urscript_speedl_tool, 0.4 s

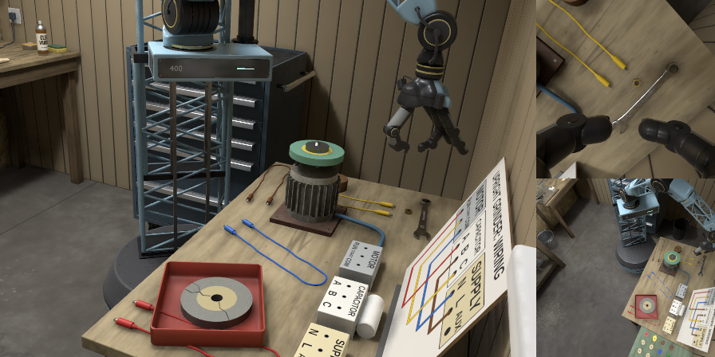R 372 404 1134, -1 100 0, 95 2 30, 25, tips 0 -25 158, 30 125 157, 0 23 160, -30 120 161. Base. Camera 575, 3 40 91, 100 -7 0

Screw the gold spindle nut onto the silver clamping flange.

speedl(in_tool([-0.005, 0.045, 0.135, -0.01, 0.00, -0.68]), a=5)
rq_move(212)
set_thumb([0.000, 0.000, 0.000])
set_index([0.000, 0.000, 0.000])
set_middle([0.000, 0.000, 0.000])
set_ring([0.000, -0.001, 0.000])
set_base([0.000, 0.000, 0.000])
